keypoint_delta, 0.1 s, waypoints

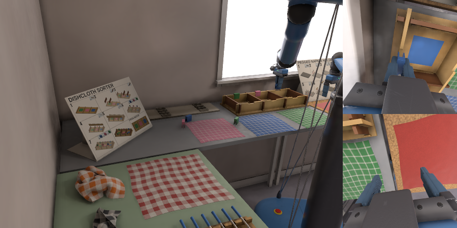R 1003 517 1605, 0 100 0, 92 0 38, 93. L 755 525 1818, 0 100 0, 33 0 -95, 15. Base. Camera 629, 0 38 93, 100 0 0

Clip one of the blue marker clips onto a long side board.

R500500500 L501504501495499515505499487 B500500500
